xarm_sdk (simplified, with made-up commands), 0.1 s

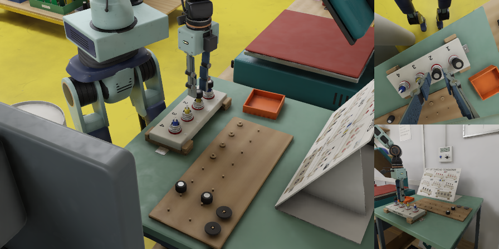R 407 32 104, 0 -1 -100, -14 99 -1, 34. Base. Camera 1208 -640 771, -62 49 -61, 63 78 -1
arm.set_servo_cartesian([407.1, 31.8, 104.3, -179.7, -0.3, -172.1])
arm.set_gripper_position(207)
base.move(0.0, 0.0, 0.0)

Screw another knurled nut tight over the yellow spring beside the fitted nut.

arm.set_servo_cartesian([407.9, 31.1, 104.3, -179.7, -0.3, -145.6])
